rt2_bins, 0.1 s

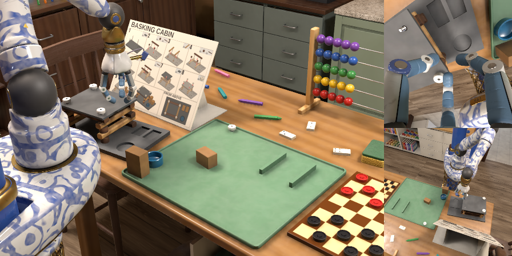R 428 6 163, 0 0 -100, -93 -37 0, 30, tips 0 -24 146, 19 11 146, -20 11 146. Base. Camera -786 -801 840, 79 37 -48, 41 -91 -4

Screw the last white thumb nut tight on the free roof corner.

0 138 113 127 129 128 133 198 128 128 128 128 128 128 128 128 128 128 128 128
